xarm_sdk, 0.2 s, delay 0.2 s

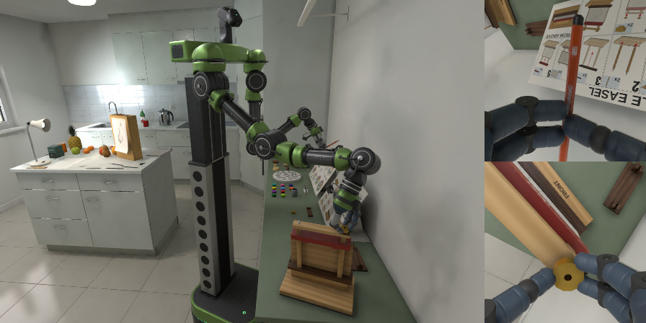R 684 -371 1125, -1 23 -97, 51 84 19, 16, tips 0 -16 144, 12 16 146, -12 16 146. L 468 300 1193, 58 -43 -69, 10 88 -47, 0, tips 0 7 128, 12 -7 130, -12 -7 130. Base. Camera 773 -1192 1618, -47 83 -32, 88 48 -3
right.set_servo_cartesian([683.8, -371.2, 1125.0, 169.0, -7.4, 150.0])
right.set_gripper_position(105)
right.move_thumb(0.0, -16.5, 143.5)
right.move_index(11.5, 16.1, 145.6)
right.move_middle(-11.5, 16.3, 145.8)
left.set_servo_cartesian([467.9, 300.3, 1193.5, -145.9, 33.5, -165.9])
left.set_gripper_position(0)
left.move_thumb(0.0, 7.2, 127.6)
left.move_index(11.5, -6.7, 129.9)
left.move_middle(-11.5, -6.7, 129.9)
base.move(0.0, 0.0, 0.0)

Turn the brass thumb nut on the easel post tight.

right.set_servo_cartesian([682.6, -372.7, 1126.5, 170.9, -9.2, 141.2])
right.set_gripper_position(7)
right.move_thumb(0.0, 6.0, 133.0)
right.move_index(11.5, -2.4, 138.1)
right.move_middle(-11.5, -2.3, 138.2)
left.set_servo_cartesian([468.1, 300.1, 1193.5, -145.8, 33.4, -165.9])
left.move_thumb(0.0, -1.0, 125.5)
left.move_index(11.5, 11.3, 111.5)
left.move_middle(-11.5, 11.2, 111.9)
